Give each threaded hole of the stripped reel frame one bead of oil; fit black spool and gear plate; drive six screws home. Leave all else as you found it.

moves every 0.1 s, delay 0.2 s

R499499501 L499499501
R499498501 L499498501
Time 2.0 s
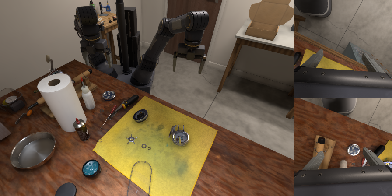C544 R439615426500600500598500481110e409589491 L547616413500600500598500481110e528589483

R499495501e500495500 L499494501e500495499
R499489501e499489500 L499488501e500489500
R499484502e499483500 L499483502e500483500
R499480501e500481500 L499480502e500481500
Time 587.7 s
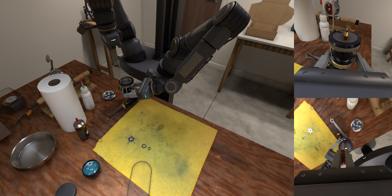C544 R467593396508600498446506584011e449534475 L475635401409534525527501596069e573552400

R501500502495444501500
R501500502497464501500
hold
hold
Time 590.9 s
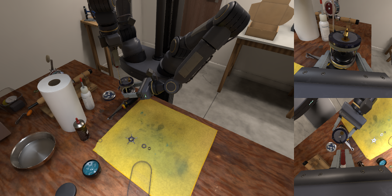C544 R469595397508600497531495405011e472532476 L475635401410534525527500596069e573552400

R500501500505560498500
R500501501505562498500
R499501501505561499500
R499501501505560499500
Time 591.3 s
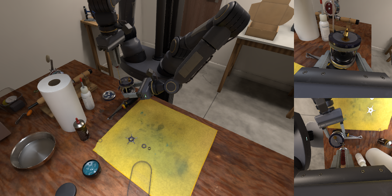C544 R469595396508600498446502416011e479534475 L475635401410534525527500596069e573552400

R499501501505556498500e517509492
R499498501503535499500
R500495501501509500500
R500496502498478501500
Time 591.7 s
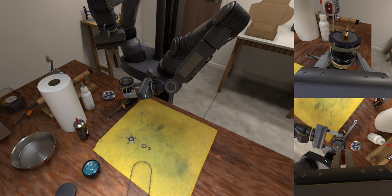C544 R468595396508600498401508489011e486537472 L475635402410534525527500596069e573552400

R500498503496454501500
R501499503495443501500
R501499503495441501500
R501499503495441501500
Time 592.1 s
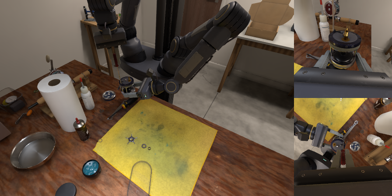C544 R468594396508600498407507465011e484536473 L475634401409534525527501596069e573552400

R501499503495440501500
R500499503495440501500e487497503
R500499503495439501500
R500499503495440501500
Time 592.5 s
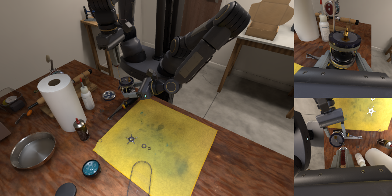C544 R469593396508600498468501405011e477533475 L475635401409534525527501596069e573552400

R499499503495440501500
R498499503495441502500
R498499503494440502500
R499499502495440501500
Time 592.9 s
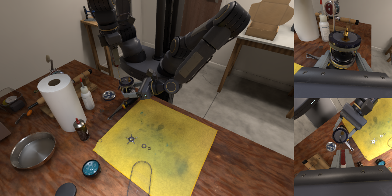C544 R469593397509600498554494416011e470532476 L475635401409534525527501596069e573552400

R498500502495439501500e487501499
R498500502495440501500
R498499502495440502500
R498499501495440502500
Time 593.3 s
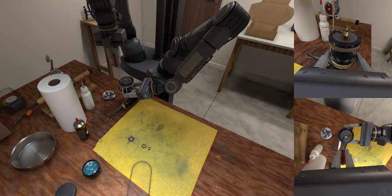C544 R468594397508600498599491490011e464532477 L475635401409534525527501596069e573552400

R498499500495441501500
R499499500495440501500
R499499500495440502500
R500499500495441502500
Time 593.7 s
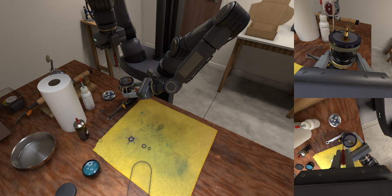C544 R467594397508600498570496572011e457532477 L475635401409534525527501596069e573552400

R500499500495441501500e491503497
R500499500495440501500
R501500500495441501500
R501500500495440501500
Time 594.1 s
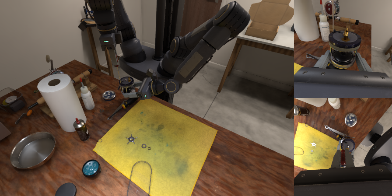C544 R467593396508600498487503599011e452534475 L475635401409534525527501596069e573552400

R501499501495439501500
R501499502495441501500
R501499501495445501500
R501499501496465501500
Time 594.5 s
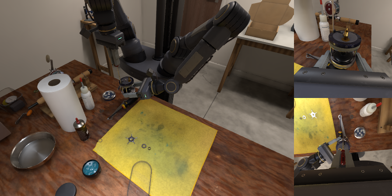C544 R468593396508600498415508552011e447536474 L475635401409534525527501596069e573552400

R500499502498488500500
hold
R500499502500500500500
R500500501
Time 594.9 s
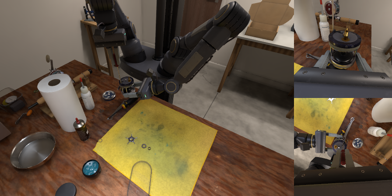C544 R468593396508600497400508501011e444537474 L475635401409534525527501596069e573552400

R500503501
R499505502500504500500
R499503502502525499500
R498501502504547498500e511496501
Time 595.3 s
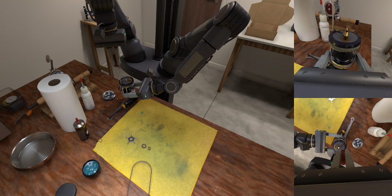C544 R468594396508600497400508501011e444537473 L475635401409534525527501596069e573552400

R498501502505558499500
R499501503505560499500
R499501503505560499500
R499501503506561498500
